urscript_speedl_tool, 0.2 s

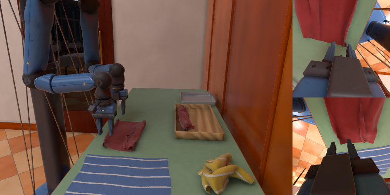R -177 404 830, 0 100 0, 99 0 -13, 38. L -150 402 1067, 0 100 0, -99 0 13, 38. Base. Camera 468, 0 29 96, 100 1 0

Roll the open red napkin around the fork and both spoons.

speedl(in_tool([-0.006, -0.020, 0.060, 0.00, 0.00, 0.00]), a=5) # right
rq_move(152) # right
speedl(in_tool([-0.020, 0.037, 0.061, 0.00, 0.00, 0.00]), a=5) # left
rq_move(152) # left
set_base([0.000, 0.000, 0.00])
